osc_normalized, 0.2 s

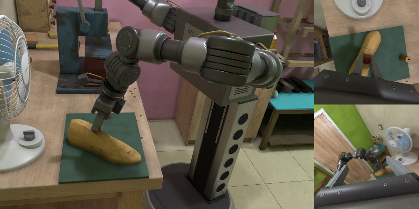R 387 -113 448, 58 80 -15, 73 -59 -34, 110. L 586 131 99, 25 -22 -95, -67 -74 0, 20. Camera 836 797 623, -48 -70 -53, -86 50 11

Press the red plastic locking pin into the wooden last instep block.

[0.000, 0.000, 0.000, 0.000, 0.000, 0.000, -1.00, 0.001, 0.000, -0.006, -0.002, -0.005, 0.000, 0.27]
